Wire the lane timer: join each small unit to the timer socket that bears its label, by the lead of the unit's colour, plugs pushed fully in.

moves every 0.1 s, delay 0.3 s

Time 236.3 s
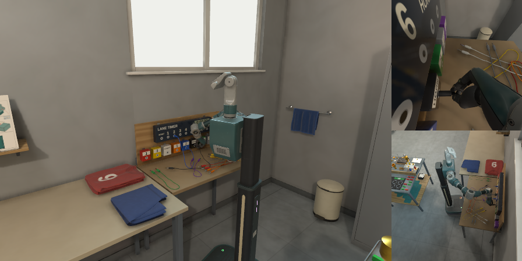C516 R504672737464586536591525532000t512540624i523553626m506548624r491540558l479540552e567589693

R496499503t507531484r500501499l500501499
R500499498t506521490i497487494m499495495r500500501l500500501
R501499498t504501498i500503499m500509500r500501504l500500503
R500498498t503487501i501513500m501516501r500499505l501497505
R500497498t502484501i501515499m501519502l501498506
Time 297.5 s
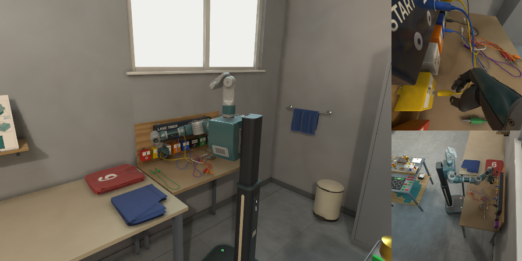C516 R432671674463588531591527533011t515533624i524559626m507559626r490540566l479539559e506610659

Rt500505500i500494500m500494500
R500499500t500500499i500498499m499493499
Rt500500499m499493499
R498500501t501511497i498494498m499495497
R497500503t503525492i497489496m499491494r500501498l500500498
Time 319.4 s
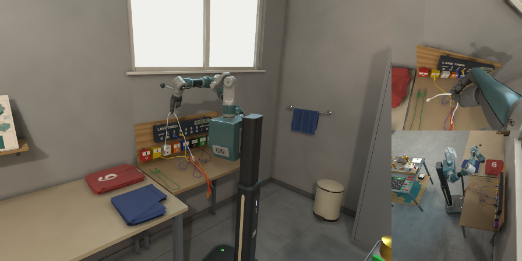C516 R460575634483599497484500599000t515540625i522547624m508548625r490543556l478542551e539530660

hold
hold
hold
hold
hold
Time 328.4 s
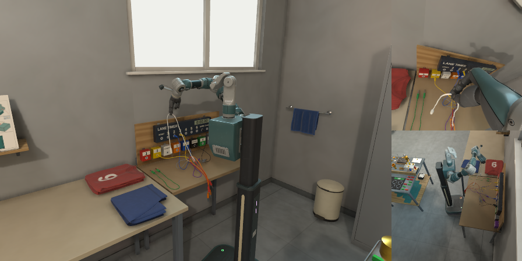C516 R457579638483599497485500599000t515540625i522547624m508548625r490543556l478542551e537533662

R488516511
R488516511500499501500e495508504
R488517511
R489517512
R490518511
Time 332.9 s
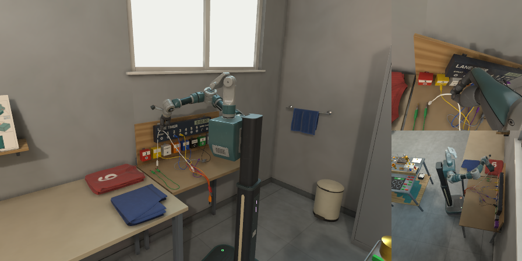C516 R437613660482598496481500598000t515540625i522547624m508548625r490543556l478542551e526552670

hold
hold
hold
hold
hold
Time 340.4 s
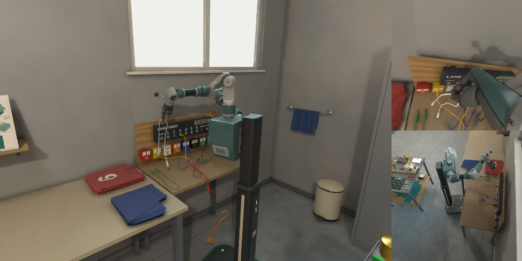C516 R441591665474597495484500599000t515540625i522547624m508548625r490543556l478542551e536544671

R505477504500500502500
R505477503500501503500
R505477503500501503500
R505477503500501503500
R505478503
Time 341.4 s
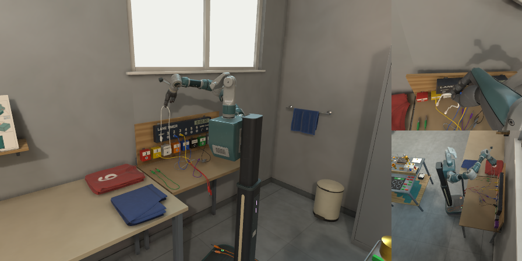C516 R446567670465594496487500599000t515540625i522547624m508548625r490543556l478542551e544538671

R506477503500500503500
R507477503500500503500
R507477503500501503500
R507478502
R506478502500501502500e506493496
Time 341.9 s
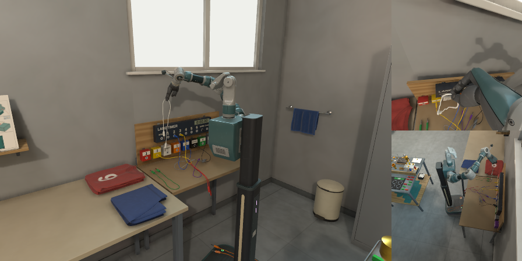C516 R449555673461592495488500599000t515540625i522547624m508548625r490543556l478542551e548536670

R506478502500501503500
R507477502500501503500
R508478502500501502500
R508477501500501502500
R507477500500501503500
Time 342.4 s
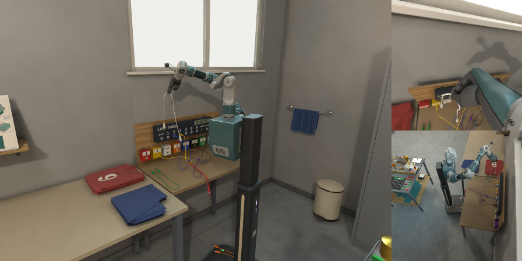C516 R452544675457590495489500599000t515540625i522547624m508548625r490543556l478542551e551533668

R507477500
R508478500500501503500
R508478499
R508478499500501503500
R508477498
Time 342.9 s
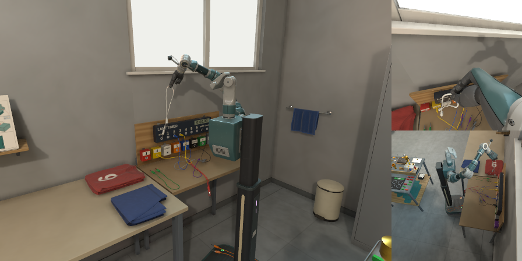C516 R456533677453588496491500600000t515540625i522547624m508548625r490543556l478542551e553530666

R508477498500501503500
R508478498
R508479498500501503500
R506483498
R504489498
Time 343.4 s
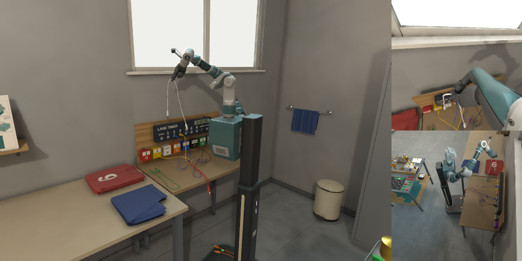C516 R460521677449586496492500600000t515540625i522547624m508548625r490543556l478542551e554527663

R502495498
hold
R500499498
hold
hold
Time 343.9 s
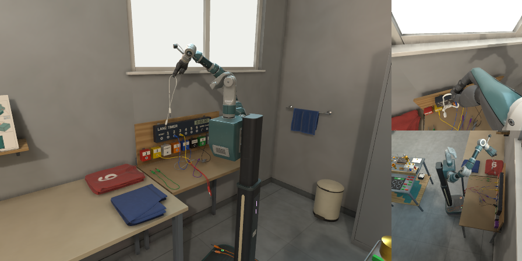C516 R461516677448585496493500600000t515540625i522547624m508548625r490543556l478542551e554526662

hold
hold
hold
hold
hold
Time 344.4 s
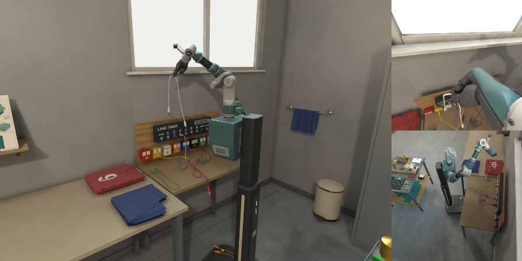C516 R461516677448585496493500600000t515540625i522547624m508548625r490543556l478542551e554526662

hold
hold
hold
hold
hold
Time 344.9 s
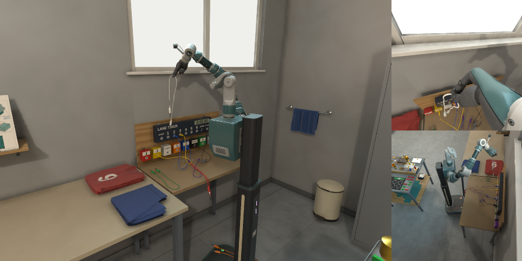C516 R461516677448585496493500600000t515540625i522547624m508548625r490543556l478542551e554526662

hold
hold
hold
hold
hold
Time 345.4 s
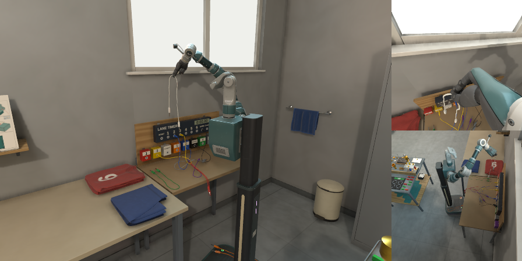C516 R461516677448585496493500600000t515540625i522547624m508548625r490543556l478542551e554526662

hold
hold
hold
hold
hold
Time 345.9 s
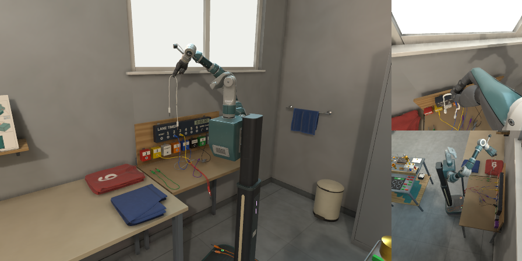C516 R461516677448585496493500600000t515540625i522547624m508548625r490543556l478542551e554526662

hold
hold
hold
hold
hold
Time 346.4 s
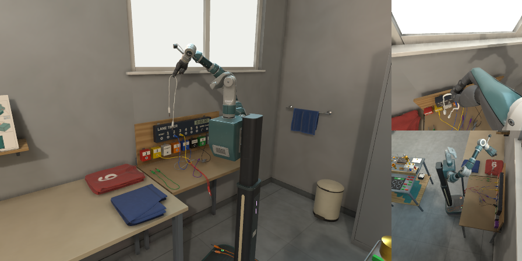C516 R461516677448585496493500600000t515540625i522547624m508548625r490543556l478542551e554526662

hold
hold
hold
hold
hold
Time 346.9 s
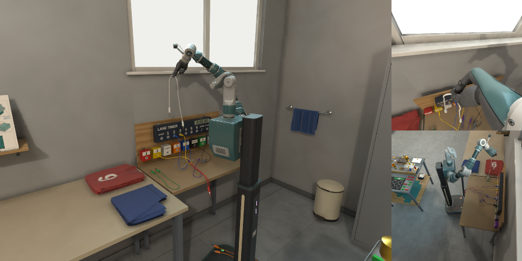C516 R461516677448585496493500600000t515540625i522547624m508548625r490543556l478542551e554526662

hold
hold
hold
hold
hold
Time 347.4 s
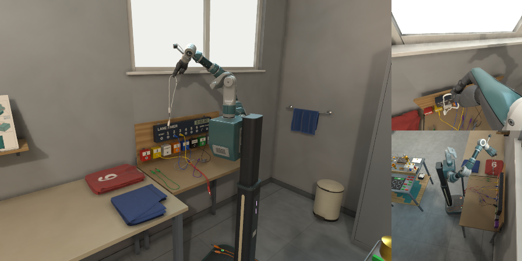C516 R461516677448585496493500600000t515540625i522547624m508548625r490543556l478542551e554526662

hold
hold
hold
hold
hold
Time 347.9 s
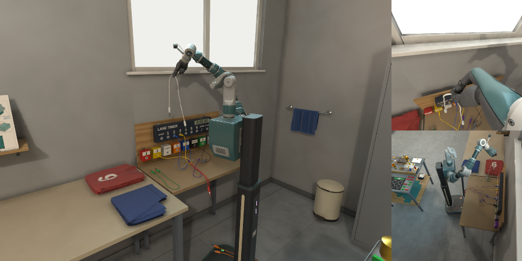C516 R461516677448585496493500600000t515540625i522547624m508548625r490543556l478542551e554526662

hold
hold
hold
hold
hold
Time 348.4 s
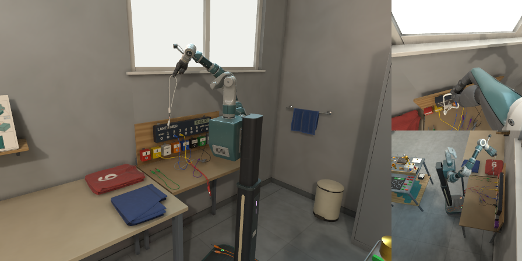C516 R461516677448585496493500600000t515540625i522547624m508548625r490543556l478542551e554526662

hold
hold
hold
hold
hold
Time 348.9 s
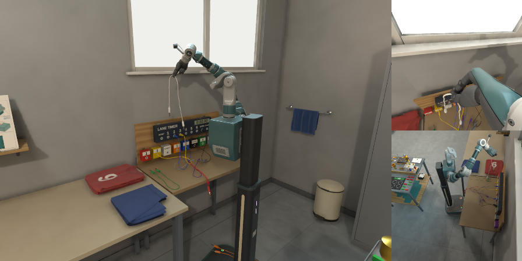C516 R461516677448585496493500600000t515540625i522547624m508548625r490543556l478542551e554526662

hold
hold
hold
hold
hold
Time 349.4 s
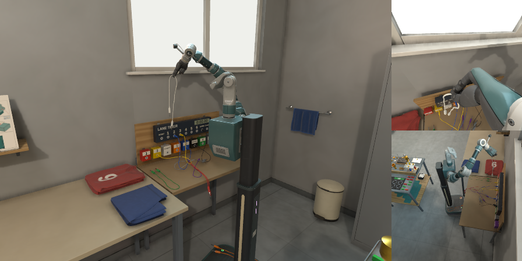C516 R461516677448585496493500600000t515540625i522547624m508548625r490543556l478542551e554526662

hold
hold
hold
hold
hold
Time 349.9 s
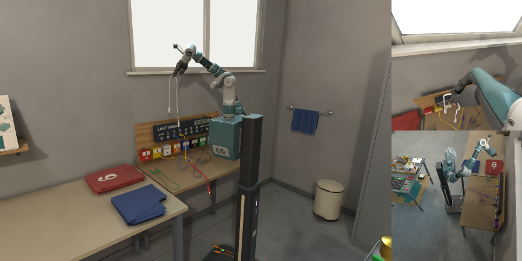C516 R461516677448585496493500600000t515540625i522547624m508548625r490543556l478542551e554526662

hold
hold
hold
hold
hold
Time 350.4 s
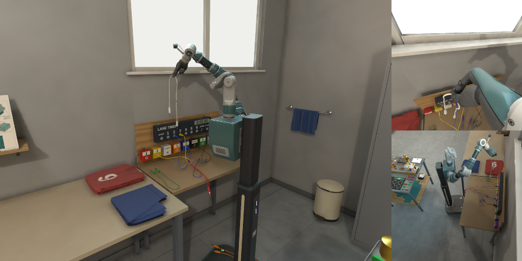C516 R461516677448585496493500600000t515540625i522547624m508548625r490543556l478542551e554526662

hold
hold
hold
hold
hold
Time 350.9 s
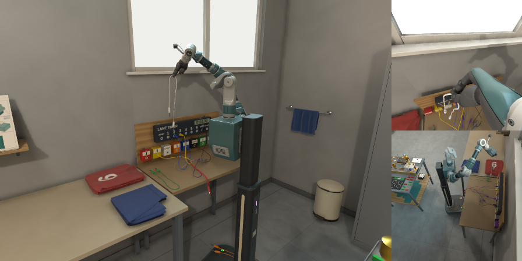C516 R461516677448585496493500600000t515540625i522547624m508548625r490543556l478542551e554526662

hold
hold
hold
hold
hold
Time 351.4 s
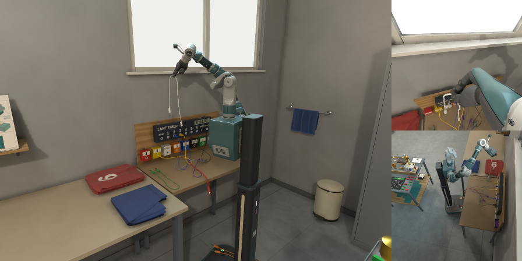C516 R461516677448585496493500600000t515540625i522547624m508548625r490543556l478542551e554526662

hold
hold
hold
hold
hold
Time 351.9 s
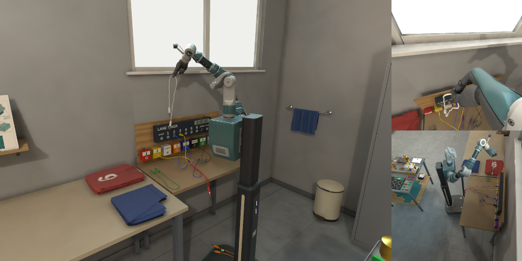C516 R461516677448585496493500600000t515540625i522547624m508548625r490543556l478542551e554526662

hold
hold
hold
hold
hold
